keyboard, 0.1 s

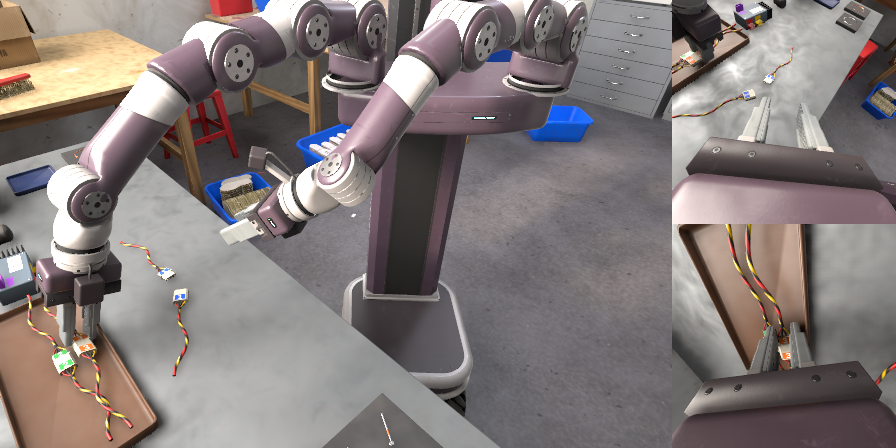R -384 513 424, -25 94 -23, 67 34 66, 20. L -161 427 572, -79 57 24, 30 1 95, 38. Camera 542, 0 59 81, 100 -1 0

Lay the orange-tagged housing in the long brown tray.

R> a1 f1 x20
